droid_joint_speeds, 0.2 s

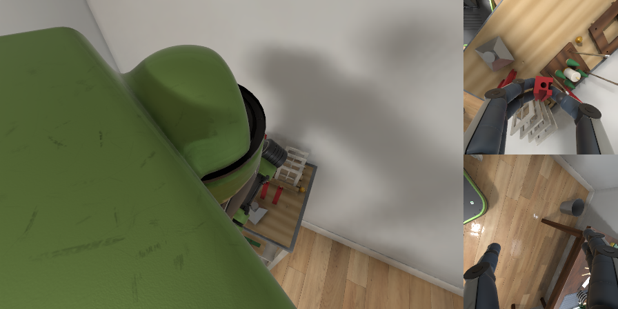R joints 21 -21 111 0 -105 0, 339 -317 110, 40 -15 -90, 85 -31 43, 126, tips 0 -75 146, 12 74 147, -12 74 147. L joints 34 -12 122 -37 -75 -133, 336 493 245, 1 19 -98, 14 97 19, 16, tips 0 18 145, 12 -14 146, -12 -15 146. Torso joints 842. Base. Head 68 55. Camera 59 68 998, 22 54 -82, 93 -38 0

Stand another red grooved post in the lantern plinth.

[0.00, 0.00, 0.00, 0.00, 0.00, 0.00, 0.00, 0.000, 0.000, 0.000, 0.000, 0.000, 0.000, 0.000, 0.000, 0.000, 0.47, -0.01, 0.12, 0.40, -0.01, 0.85, 1.00, 0.000, 0.000, 0.000, 0.000, 0.000, 0.000, 0.000, 0.000, 0.000, 0.000, 0.000, 0.000, 0.00, 0.00, 0.00]
